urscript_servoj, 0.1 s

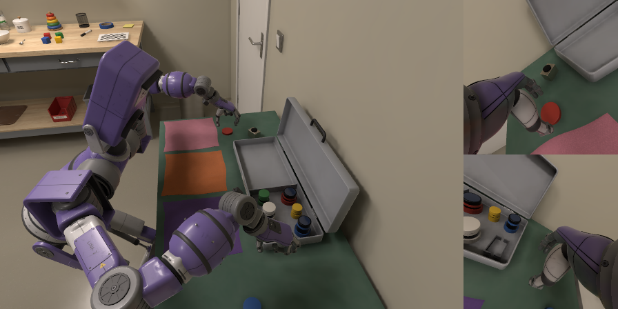R joints 133 51 -87 102 -111 71 -131, 615 -185 903, 1 0 -100, 99 10 1, 62, tips 15 9 124, 24 85 125, 6 85 125, -10 40 66. L joints 126 109 -87 115 77 -59 25, 412 505 851, 0 -1 -100, -97 -25 1, 68, tips 15 -5 125, 23 -88 125, 7 -88 125, -10 -40 66. Torso joints 263. Base. Camera 535 -638 1613, -7 77 -64, 100 9 0
servoj([2.3230, 0.8889, -1.5153, 1.7827, -1.9455, 1.2474, -2.2951]) # right
rq_move(91) # right
set_thumb([0.015, 0.009, 0.124]) # right
set_index([0.024, 0.085, 0.125]) # right
set_middle([0.006, 0.085, 0.125]) # right
set_ring([-0.010, 0.040, 0.066]) # right
servoj([2.1987, 1.9072, -1.5126, 2.0144, 1.3504, -1.0221, 0.4307]) # left
rq_move(75) # left
set_thumb([0.015, -0.005, 0.125]) # left
set_index([0.023, -0.088, 0.125]) # left
set_middle([0.007, -0.088, 0.125]) # left
set_ring([-0.010, -0.040, 0.066]) # left
set_torso([0.263])
set_base([0.000, 0.000, 0.0000])

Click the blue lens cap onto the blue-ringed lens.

servoj([2.3169, 1.0338, -1.5010, 1.8610, -1.9284, 1.2562, -2.3246]) # right
rq_move(90) # right
set_middle([0.006, 0.086, 0.125]) # right
servoj([2.1986, 1.9074, -1.5119, 2.0155, 1.3491, -1.0232, 0.4318]) # left
set_thumb([0.015, -0.005, 0.124]) # left
set_index([0.023, -0.087, 0.125]) # left
set_middle([0.007, -0.089, 0.125]) # left
set_ring([-0.010, -0.041, 0.066]) # left
set_base([0.000, 0.000, 0.0001])
